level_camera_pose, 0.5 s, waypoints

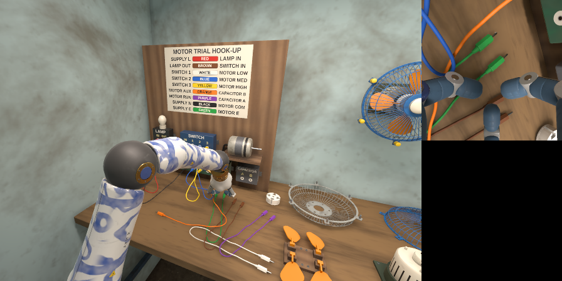R 62 483 715, 12 83 55, 93 -29 23, 22, tips 0 -19 133, 16 9 133, -17 10 132. Base. Camera 547, 1 33 94, 100 -2 0
R515621429512583555593471523022t500500500i500500500m500500500 B500500500

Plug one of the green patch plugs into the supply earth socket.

R516624430512583555593471523022m501500500
